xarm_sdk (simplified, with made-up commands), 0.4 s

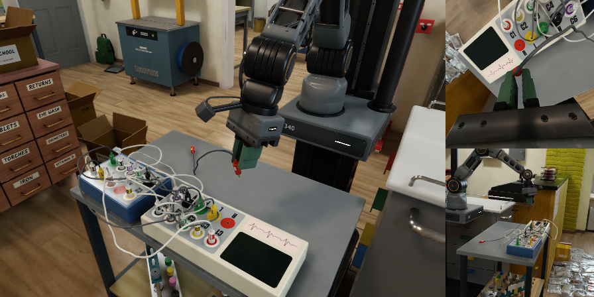R 590 35 1046, 20 -9 -98, -37 -93 1, 11. Base. Camera 1004 283 1372, -69 -50 -53, -59 81 1
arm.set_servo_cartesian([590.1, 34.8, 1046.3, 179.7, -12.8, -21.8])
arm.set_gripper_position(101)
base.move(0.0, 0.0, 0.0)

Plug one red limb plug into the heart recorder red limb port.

arm.set_servo_cartesian([600.9, 26.6, 965.0, 179.7, -26.5, -17.6])
arm.set_gripper_position(65)
